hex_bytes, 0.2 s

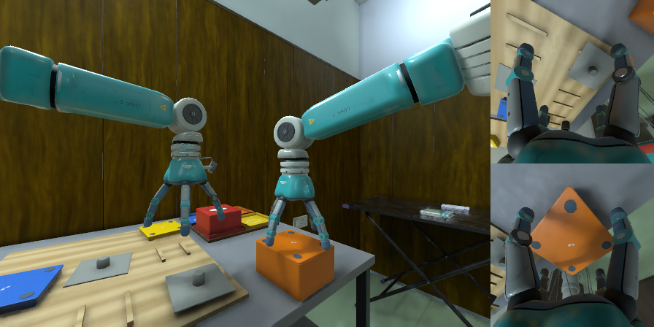R 107 150 410, 0 100 0, 59 0 -81, 126, tips 0 -73 123, 72 0 123, 0 73 123, -72 0 123. L -124 117 399, 1 100 0, 96 -1 27, 126, tips 0 73 123, 73 0 123, 0 -73 123, -73 0 123. Base. Head 0 0. Camera 242, 0 0 100, 100 0 0

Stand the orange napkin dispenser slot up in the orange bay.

7E780D88681580F7E3000800800800800800800800800800800800800800800800800800800000800800800800800800800800800800800800800800800800800
